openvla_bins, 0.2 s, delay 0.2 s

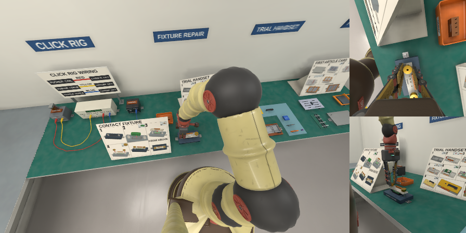R 53 128 919, 0 50 86, 2 -86 50, 25. Base. Camera 939, 0 -50 -87

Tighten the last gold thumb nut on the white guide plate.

128 128 128 128 171 202 34 128 128 128
